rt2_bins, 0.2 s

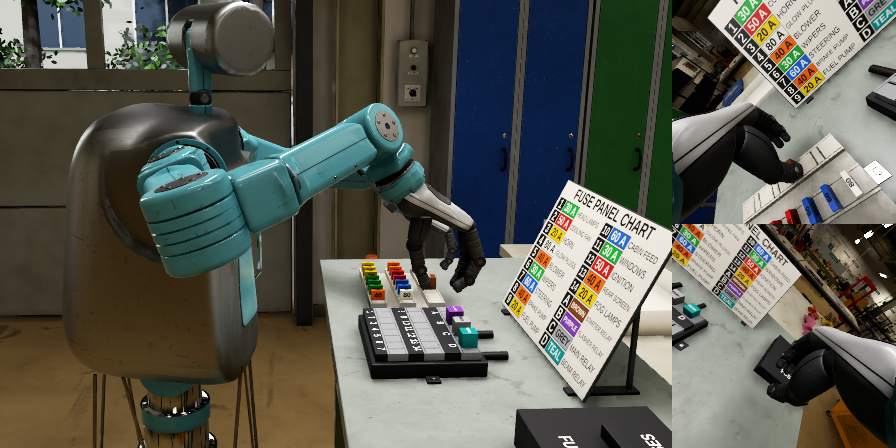R 417 -327 245, 0 0 -100, 100 1 0, 27, tips 15 26 124, 21 68 126, 4 68 125. L 521 272 87, 0 0 -100, -100 -1 0, 38, tips 15 -21 125, 21 -74 125, 4 -73 125. Base. Camera 219 -1284 559, 6 97 -24, 100 -6 1

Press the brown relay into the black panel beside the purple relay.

0 128 128 128 128 128 128 183 128 128 128 128 128 128 128 128 128 128 146 117 128 128 128 154 128 128 128 128 128 128 128 128 128 128 128 128
